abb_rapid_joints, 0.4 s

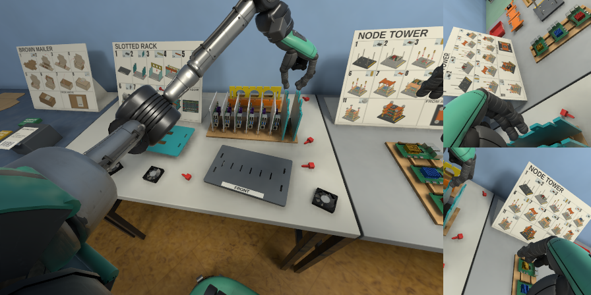R joints 109 51 -69 121 74 -97 66, 480 -130 1071, 0 0 -100, 100 0 0, 96, tips 15 -12 123, 21 106 124, 4 106 125, -13 107 122, -28 104 102. L joints 84 23 -43 71 72 -85 -31, 648 90 998, 10 5 -99, -44 90 0, 17, tips 15 -30 125, 24 -62 126, 6 -62 126, -10 -40 66, -21 -39 60. Torso joints 191. Base. Head 28 37. Camera 159 41 1237, 58 37 -72, 46 -88 -9
T_ROB_R: MoveAbsJ [109.3,50.9,-69.2,120.9,73.7,-97.2,65.7], vmax, fine, tool0;
T_ROB_R: g_MoveTo 96.0;
T_ROB_R: Set_thumb [14.9,-12.0,123.1];
T_ROB_R: Set_index [21.1,105.6,124.2];
T_ROB_R: Set_middle [3.9,106.3,125.3];
T_ROB_R: Set_ring [-12.6,106.7,121.6];
T_ROB_R: Set_little [-28.1,104.3,102.2];
T_ROB_L: MoveAbsJ [84.0,23.0,-43.1,70.7,72.2,-84.6,-30.9], vmax, fine, tool0;
T_ROB_L: g_MoveTo 17.1;
T_ROB_L: Set_thumb [15.1,-29.7,124.5];
T_ROB_L: Set_index [23.9,-61.7,125.9];
T_ROB_L: Set_middle [5.8,-62.1,125.6];
T_ROB_L: Set_ring [-10.1,-40.1,66.3];
T_ROB_L: Set_little [-21.0,-38.9,59.6];
Set_torso [191.2];
Set_base [0.0,0.0,0.0];
Set_head [27.9,36.8];

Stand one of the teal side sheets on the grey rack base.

T_ROB_R: MoveAbsJ [109.3,50.8,-69.2,120.9,73.7,-97.2,65.8], vmax, fine, tool0;
T_ROB_L: MoveAbsJ [87.9,12.9,-44.6,49.9,73.7,-80.9,-49.9], vmax, fine, tool0;
T_ROB_L: g_MoveTo 14.1;
T_ROB_L: Set_thumb [15.1,-32.7,124.5];
T_ROB_L: Set_index [23.9,-61.7,124.9];
T_ROB_L: Set_middle [5.8,-61.1,125.6];
T_ROB_L: Set_ring [-10.0,-40.0,66.7];
T_ROB_L: Set_little [-21.1,-39.0,60.4];
